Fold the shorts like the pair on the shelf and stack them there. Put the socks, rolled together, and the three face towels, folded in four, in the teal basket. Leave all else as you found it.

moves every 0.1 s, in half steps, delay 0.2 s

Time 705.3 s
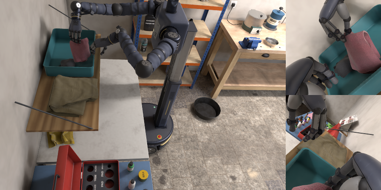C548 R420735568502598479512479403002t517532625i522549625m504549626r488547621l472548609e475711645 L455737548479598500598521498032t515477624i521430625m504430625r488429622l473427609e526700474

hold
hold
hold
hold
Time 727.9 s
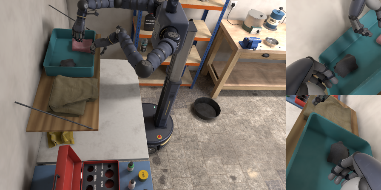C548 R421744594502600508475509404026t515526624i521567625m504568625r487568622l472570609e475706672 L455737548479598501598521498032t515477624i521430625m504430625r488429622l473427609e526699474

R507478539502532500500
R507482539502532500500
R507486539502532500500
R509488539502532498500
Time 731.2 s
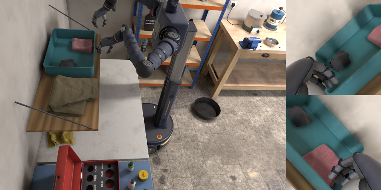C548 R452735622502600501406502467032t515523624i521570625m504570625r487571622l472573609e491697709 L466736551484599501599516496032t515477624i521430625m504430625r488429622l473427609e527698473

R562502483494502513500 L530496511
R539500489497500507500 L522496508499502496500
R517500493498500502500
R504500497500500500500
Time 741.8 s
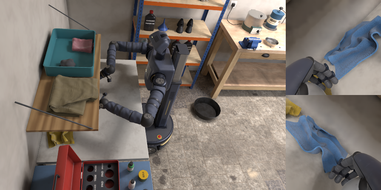C548 R437842569473596493407472476032t515523624i521570625m504570625r487571622l472573609e473802660 L433841506471595506593530480032t515477624i521430625m504430625r488429622l473427609e543800466

R491502496500502500500 L489500498500504500500
R491502496e499490494 L490502500500504500500
R489500498500502502500e499492494 L490502500500504500500e491494504
R490500500 L488500500500504500500
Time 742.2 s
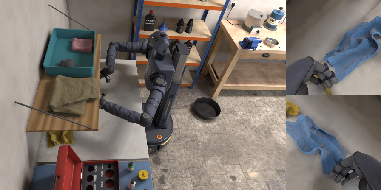C548 R435842568473596493407472477032t515523624i521570625m504570625r487571622l472573609e473802658 L430842506471595507593530477032t515477624i521430625m504430625r488429622l473427609e541801467

R491500497500502500500 L487498498500504500500
R491502497 L490504500500504500500
R489502496 L490502500
R489502498500502500500 L488502500500504500500
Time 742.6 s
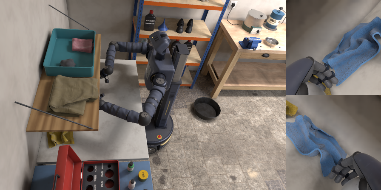C548 R433842567473596494406472478032t515523624i521570625m504570625r487571622l472573609e473802657 L428842506472596508592529474032t515477624i521430625m504430625r488429622l473427609e538800468

R491502497 L488502500
R489500498 L490502500500502500500
R489502498 L490502500500502500500
R491502497 L488500500
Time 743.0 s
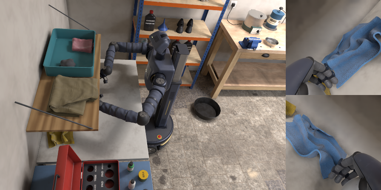C548 R430843567473596494406472479032t515523624i521570625m504570625r487571622l472573609e473802656 L425843506472596508591530472032t515477624i521430625m504430625r488429622l473427609e536800469

R491502497500502500500 L488500502500502500500
R489502498 L490502500498504498500
R489502498 L490502500
R489502498 L488502500
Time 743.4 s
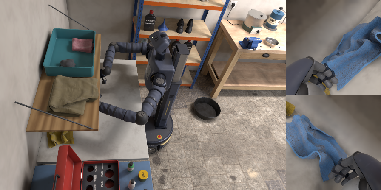C548 R428843566473596494406472480032t515523624i521570625m504570625r487571622l472573609e473803655 L423843506472596508591529470032t515477624i521430625m504430625r488429622l473427609e534801470

R489500498 L488502500
R489502498 L490502500
R489502498 L490502500502502500500
R491502497 L488502502
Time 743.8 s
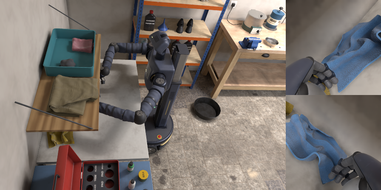C548 R425844566473596494406472480032t515523624i521570625m504570625r487571622l472573609e473803654 L420844506473596508591528469032t515477624i521430625m504430625r488429622l473427609e531801471

R491500496 L488502502500500498500
R489502498 L488502500
R489502498 L488502502
R487502498 L490502502
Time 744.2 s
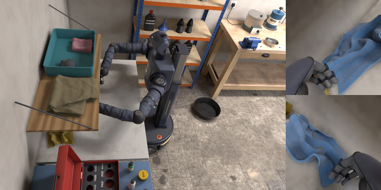C548 R424844565473596494406472480032t515523624i521570625m504570625r487571622l472573609e474803653 L418844506474596509591528469032t515477624i521430625m504430625r488429622l473427609e529802472

R487500498502502498500 L490502502500500498500
R489502498 L488502502
R489500498 L489500504
R489502498 L489502504498500498500
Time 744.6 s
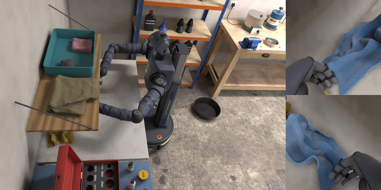C548 R421845564474596495406473481032t515523624i521570625m504570625r487571622l472573609e474803651 L416845506475596509591527469032t515477624i521430625m504430625r488429622l473427609e526802474

R489502498500500498500 L491502504
R489502498 L491502506500500498500
R487502498500500498500 L489502504500500498500
R487502498502500498500e501492494 L489502504500500498500
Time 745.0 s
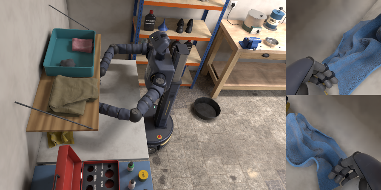C548 R419845564475597495405474481032t515523624i521570625m504570625r487571622l472573609e474804650 L413845507476597508591526468032t515477624i521430625m504430625r488429622l473427609e523802475

R489502498501500496500 L489502506499500496500
R489500498 L491502506497500496500
R489504498499500496500 L491502504497500496500
R489504498501498496500 L489502504
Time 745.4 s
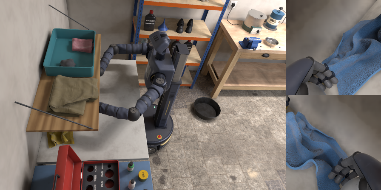C548 R416846563477597496405477481032t515523624i521570625m504570625r487571622l472573609e474803648 L411846508478597508592523468032t515477624i521430625m504430625r488429622l473427609e520802478

R489502498501498496500 L489502506499500496500
R489502498501500496500 L491504506499500494500
R487504498501502494500 L491504506497500494500
R489506498501500492500 L491504504497500492500
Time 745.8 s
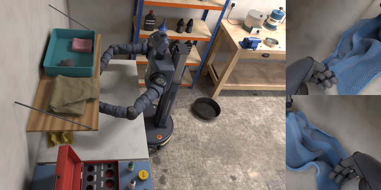C548 R414846563480598496404480480032t515523624i521570625m504570625r487571622l472573609e474803647 L409847509481598507593520468032t515477624i521430625m504430625r488429622l473427609e517802480

R492506499500500490500 L491506504496500491500
R494506499502500489500 L492506503496500491500
R494506499504500489500 L492506503496500489500
R494508499504500487500 L494506501496500487500
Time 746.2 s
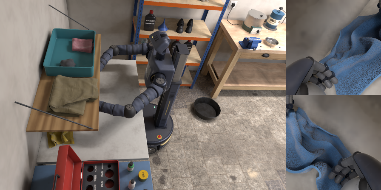C548 R412848563487599497403486480032t515523624i521570625m504570625r487571622l472573609e475803644 L407848510487599504594514468032t515477624i521430625m504430625r488429622l473427609e513801483

R494508499503500485500 L494508501496500487500
R496506501502500487500 L496508501496500489500
R498504498501500492500 L498504502497500492500
R500502500501500496500 L500500502497500494500
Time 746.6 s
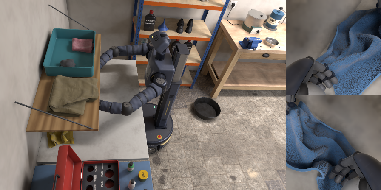C548 R411850562497600500402497479032t515523624i521570625m504570625r487571622l472573609e475803639 L406850510496600501594504467032t515477624i521430625m504430625r488429622l473427609e508800488

hold
hold
hold
R500502500 L500502500
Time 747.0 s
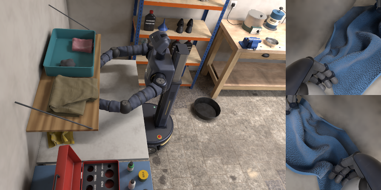C548 R411850562499600500402499479032t515523624i521570625m504570625r487571622l472573609e476803638 L406850510500600500594500467032t515477624i521430625m504430625r488429622l473427609e507800489

R500504500 L500506500
R500506500 L500508500
L500508500
R500506500 L500510500
L500512500
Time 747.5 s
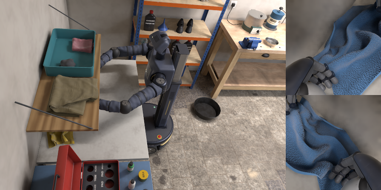C548 R411850562499600500402499479032t515523624i521570625m504570625r487571622l472573609e476803638 L406851510499600500594500467031t515477624i521430625m504430625r488429622l473427609e507800489

R500506500 L500512500
hold
R498508500 Lt501500500m500499500
Ri499501500m500499501
hold
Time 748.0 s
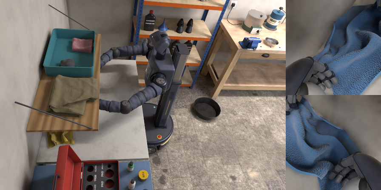C548 R411851562499600500402499479032t515524624i521570625m504570625r487571621l472573609e476804638 L406851510499600500594501467032t515477624i521430625m504430625r488429622l473427609e507801489

hold
Rt500505500i500496500m500495500r500495500l500495500 Lt501495500i500504500m500504500r500506500l500504500
L500514500
R500508500i501495500m500495500r500495500l500495500 Lt500495500i500504500m500504500l500505500
Rt500504500i500495500m500495500r500495500l500495500 Lt500495500i500505500m500504500r500506500l500505500
R500510500t500504500i500495500r500495500l500495500 L502512498m500504500r500506500l500505500
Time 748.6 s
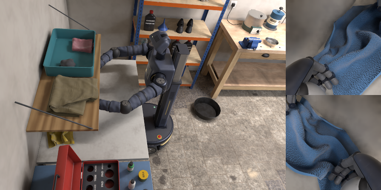C548 R411851562498600500402499479024t515528624i521566625m504566625r487566622l472568609e476804638 L406851510499600500594501467025t515474624i521433625m504434625r488434622l472431609e507801489

Ri500495500m500496500r500495500l501494500 Lt500495500i500505500m500504500r500506500l500505500
Rt500504500i500495500m500496500r500495500l501494500 L500514498t500495500i500505500m500504501r500506500l500506500
Rt500504500i500495500m500496501r500495500l500494500 Lt500495500i500505500m500504501r500506500l500506500
Rt500504500i500495500m500497501r500495500l500495500 Lt500495500i500506500m500505500r500506500l500506500
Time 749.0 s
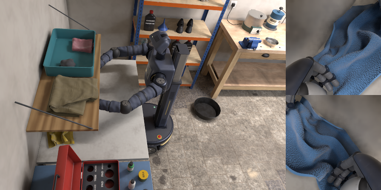C548 R411851562498600500402498479014t515532624i521560625m504561624r487560622l473561609e476804638 L406851510499600500594501467017t515470625i521437626m504438625r488441622l472437609e507801489

Rt500504500i500495500m500497501r500495500l500495500 Lt500494500i500506500m500506500r500506500l500506500
R500510500t500504500i500495500m500496501r500495500l500494500 Lt500494500i500507500m500506500r500506500l500506500
Rt500505500i500494500m500496501r500494500l500494500 Lt501494500i500507500m500505500r500506499l500506500
Rt500505500i500494500m500496501r500494500l500494500 L502514498t501493499i500508499m500506499l501506500
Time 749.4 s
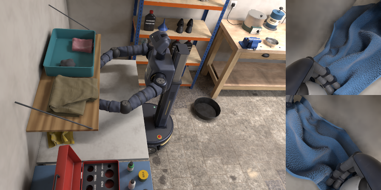C548 R411851562498600500402498479005t515536624i521555626m504557625r487555622l472555609e476804638 L406851510499600500594501467006t514464625i521443626m504444626r488449622l472445610e507801489

Rt500506500i500493499m500495501r500494500 Lt501492500i500503499m500506500
Rt500507499m500501500 L502514500t500496499m500506500r500501500
Rt500508498i500495498m500499499 Lt500495498i500504498m500504499
Rt501516494i499492497m500497498 Lt501487495i499511497m500504497
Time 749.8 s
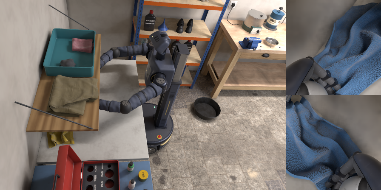C548 R411850562498600500402498479000t515537626i521549625m504553626r487548622l472549609e476804638 L406851510499600500594501467002t514463626i521444627m504448627r488453621l473451610e507801489

Rt502523491i498489496m501494498 L502514498t502478492i499515495m501505496
Rt502525490i498488495m501493498 Lt503472489i499517494m501507496
Rt502523490
Li498516494
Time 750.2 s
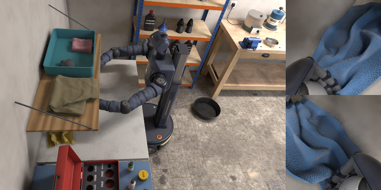C548 R411851562499600500402499479000t514540625i519548625m504553625r487548622l472549609e476804638 L406851510499600500594501467001t515463625i522446626m504448626r488453621l473451610e507801489

L500514500
hold
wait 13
R500510500 L504512497500500500500
R502508502498500502500 L508510497500498502500
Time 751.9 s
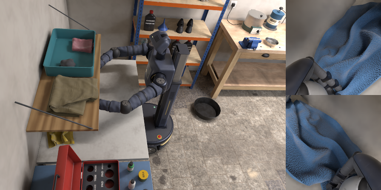C548 R411851562499600500402499479000t513540625i518548625m504552625r487547622l472549609e476804638 L406851510499600500594501467000t515463625i522447626m504448626r488453621l473451610e507801489

R505504503497498507500 L513508496503498506500
R509500504497496509500 L520504496503498508500
R511498506497496509500 L524500498504496509500
R514494508496496511500 L524496498504494509500
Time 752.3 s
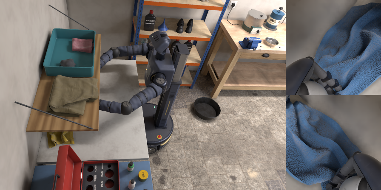C548 R412850563494600499403494478000t513540625i518548625m504552625r487547622l472549609e475804642 L408851510495600502595506468000t515463625i522447626m504448626r488453621l473451610e511801485

R514492508496496511500 L524494500504494511500
R516492507498496511500 L525492502504494511500
R518494507498496511500 L525492502504494509500
R518494509497494509500 L523494502502494510500
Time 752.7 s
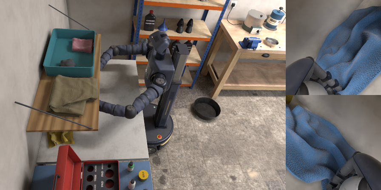C548 R414849564487599496404487476000t513540625i518548625m504552625r487547622l472549609e474805648 L412850510487599503595513472000t514463625i522447627m504448626r488453621l473451610e519801479

R514494508497494507500 L517496503501494508500
R507496505 L511496502503496506500
R504500501 L504498501
R500500500500500500500
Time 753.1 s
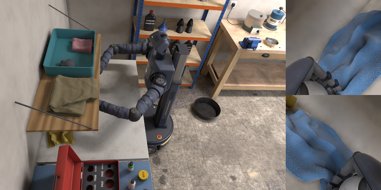C548 R418848565482598494406481472000t513540625i518548625m504552625r487547622l472549609e474805653 L416848510481598504595520477000t514463625i522447627m504448626r488453621l473451610e524801475

R500500500
hold
hold
R503498504500500502500 L504498501500498500500
R507498505498498502500 L511498502
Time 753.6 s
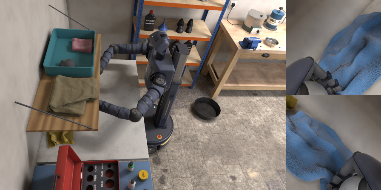C548 R418848565481598494406481472000t513540625i518548625m504552625r487547622l472549609e474805653 L417848510480598505595521477000t514463625i522447627m504448626r488453621l473451610e524801475

R514496510499496504500 L519494505499496504500
R521494513499496504500 L528492507499492504500
R523494514499496504500 L532492508501492504500
R523494514499494504500e499492529 L532492510501494504500
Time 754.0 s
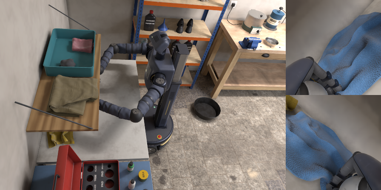C548 R420847567479598493407478471000t513540625i518548625m504552625r487547622l472549609e474806657 L419847511478598504595522480000t514463625i522447627m504448626r488453621l473451610e528801473

R521494516499494504500 L530494511501494504500e524496488
R521494516499496504500 L530492511501494504500e521492490
R521494516498496502500 L530492511500494502500e521492490
R522496518500496500500 L530496511500494500500
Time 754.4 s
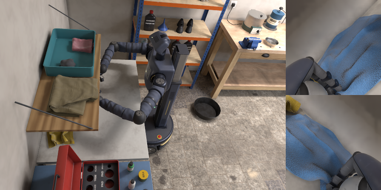C548 R424846570476597491409475468000t513540625i518548625m504552625r487547622l472549609e474804663 L426846513475597503596525485000t514462625i522447627m504448626r488453621l473451610e533800470

R521494516500496500500 L529494513500494500500
R522494518500496500500 L529494513
R522494518500496500500 L529494513500496500500
R522494518 L529492513500494500500
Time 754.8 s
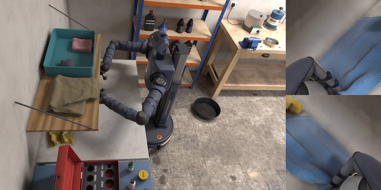C548 R429845574475596490410474465000t513540625i518548625m504552625r487547622l472549609e474804668 L432844516474597502596526489000t514462625i522447627m504448626r488453621l473451610e537800469

R522494518500496500500 L529494513
R520494521 L529494515500496498500
R520494521502496500500 L529494515500496498500
R522494520 L527494515500496500500
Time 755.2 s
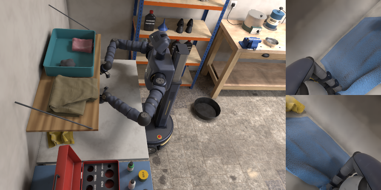C548 R433843578475596489411473463000t513540625i518548625m504552625r487547622l472549609e475804674 L438843518474597501596526492000t514462625i522447627m504448626r488453621l473451610e540800467

R522494520500496500500 L527496515500496500500
R520494521 L527494515502496500500
R515496516 L521496513
R510498510 L514498508
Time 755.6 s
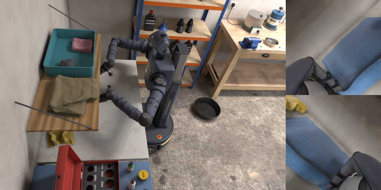C548 R438842582476596489412473460000t513540625i518548625m504552625r487547622l472549609e476803679 L444842522474597501597526495000t514462625i522447627m504448626r488453621l473451610e542800467

R505498503500498498500
hold
R500500500500500500500
hold
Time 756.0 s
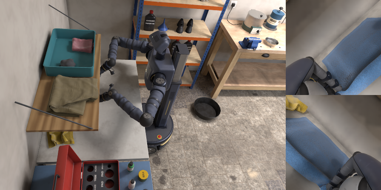C548 R440842584476597489412474460000t513540625i518548625m504552625r487547622l472549609e477803681 L447842523474597501597526496000t514462625i522447627m504448626r488453621l473451610e543800466

R500500500
hold
hold
B499500500
B493500500
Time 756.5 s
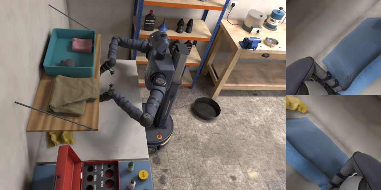C548 R440842584476597489412474460000t513540625i518548625m504552625r487547622l472549609e477803681 L447842523474597501597526496000t514462625i522447627m504448626r488453621l473451610e543800466

B480500500
B466500500
B454500500
B445500500
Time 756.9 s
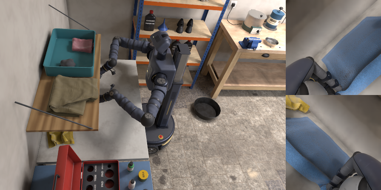C548 R447842585477597489412474460000t513540625i518548625m504552625r487547622l472549609e485803681 L454842524475597501597525496000t514462625i522447627m504448626r488453621l473451610e550800467

B440500500
B439500500
B441500500
B447500499
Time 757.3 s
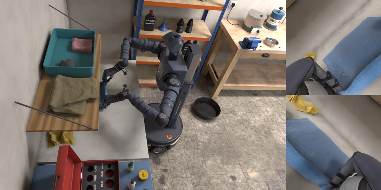C548 R472842587476596489412474460000t513540625i518548625m504552625r487547622l472549609e509803684 L479841526474597501597526496000t514462625i522447627m504448626r488453621l473451610e575800470

B457500499
B469500500
B483500500
hold
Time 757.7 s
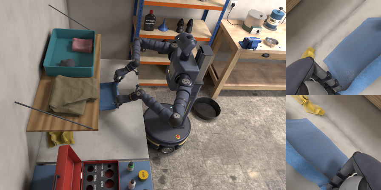C548 R491841589476596489412473460000t513540625i518548625m504552625r487547622l472549609e528803686 L499841529474597501596526496000t514462625i522447627m504448626r488453621l473451610e594800472

hold
hold
hold
hold
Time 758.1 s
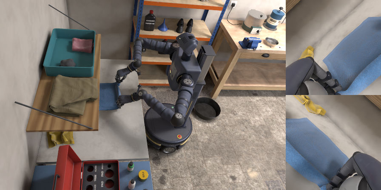C548 R492842589476597489412474460000t513540625i518548625m504552625r487547622l472549609e529803686 L499842529475597501597525496000t514462625i522447627m504448626r488453621l473451610e595800472

hold
hold
hold
hold
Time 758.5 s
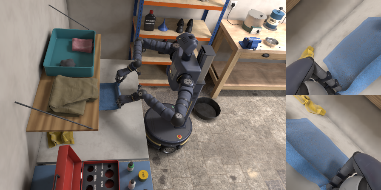C548 R492842589476597489412474460000t513540625i518548625m504552625r487547622l472549609e529803686 L499842529474597501597526496000t514462625i522447627m504448626r488453621l473451610e595800472

hold
R500494500e500494500 L500494500e500494500
R500482500e500482500 L500482500e500482500
R500468500e500470500 L500468500e500470500
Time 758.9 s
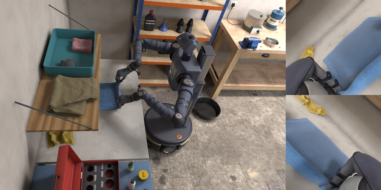C548 R492841589476597489412474460000t513540625i518548625m504552625r487547622l472549609e529803686 L499841529475597501597526496000t514462625i522447627m504448626r488453621l473451610e595800472

R502458500e500460500 L502458500e500460500
R502450500e500454500 L502450500e500454500
R500444500e500450500 L500444500e500452500
R500446500e500450500 L500446502e498452500
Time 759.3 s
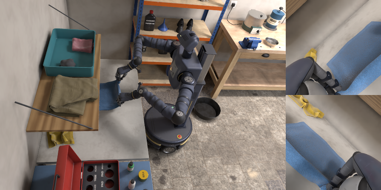C548 R492833589476596489412474460000t513540625i518548625m504552625r487547622l472549609e529795686 L499832528474597501597526496000t514462625i522447627m504448626r488453621l473451610e595792472

R500454502e500454500 L500454502e500454500
R500458502e500456500 L500458500e500456500
R500462500e500460500 L500462500e500460500
R500462500e500462500 L500460500e500462500
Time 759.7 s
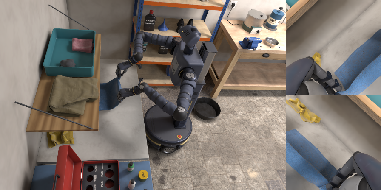C548 R492822590476596489412474460000t513540625i518548625m504552625r487547622l472549609e529784686 L499822529474597501597526496000t514462625i522447627m504448626r488453621l473451610e595782472

R500464500e500464500 L500462500e500462500
R500462500e500462500 L500462500e500462500
R500460500e500460500 L500462500e500462500
R500458500e500460500 L500460500e500460500
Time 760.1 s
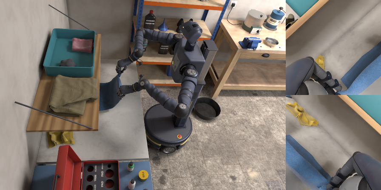C548 R492814589476597489412474460000t513540625i518548625m504552625r487547622l472549609e529776686 L499814529474597501597526496000t514462625i522447627m504448626r488453621l473451610e595773472

R500460500e500460500 L500460500e500458500
R502460502e500460500 L500458500e500458500
R502462502e500462500 L500462500e500462500
R500468500e500466500 L502468500e500468500
